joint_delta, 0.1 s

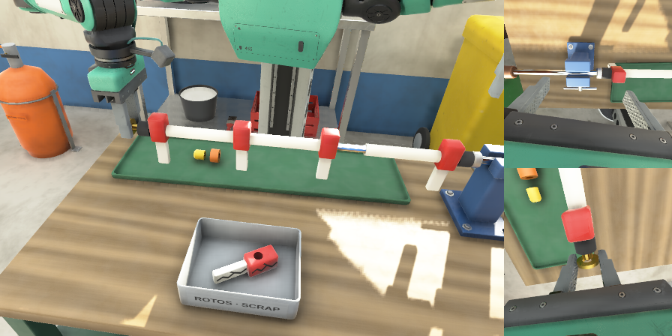R joints 91 39 -86 101 -89 94 -37, 591 -165 132, 1 0 -100, 99 16 1, 31. L joints 140 71 -126 102 107 -99 27, 507 473 264, 0 0 -100, 0 -100 0, 110. Torso joints 546. Camera 1035 193 454, -76 -21 -62, -29 96 3

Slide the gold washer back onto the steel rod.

R499484500500499500515469
